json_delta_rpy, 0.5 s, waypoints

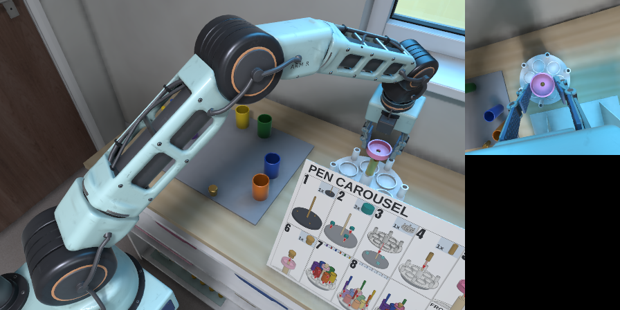R 662 -288 204, 26 -1 -97, 1 -100 1, 57. Base. Camera -7 -331 822, 53 40 -74, 57 -82 -4

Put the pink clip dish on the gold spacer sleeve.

{"arm": {"position": {"x": 0.0, "y": 0.0, "z": -22.4}, "rotation": {"roll": -0.1, "pitch": 0.0, "yaw": 0.1}, "grip": 0.38}, "base": {"forward": -0.1, "left": 0.1, "turn_left": 0.0}}
